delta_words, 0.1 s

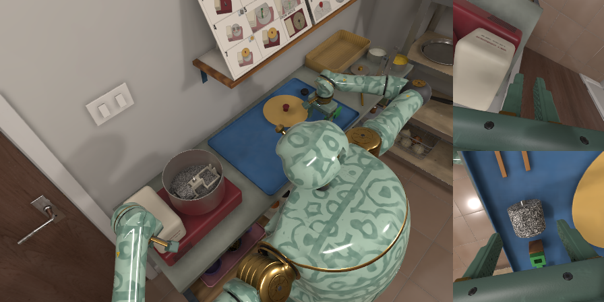R 312 976 903, 0 100 0, -66 -1 75, 76. L -282 791 297, -17 98 11, -52 0 -85, 16. Base. Camera 1078, -6 79 61, 100 8 0

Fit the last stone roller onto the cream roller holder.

R down 25 near 1 tipaway 0 L right 0 B500500500
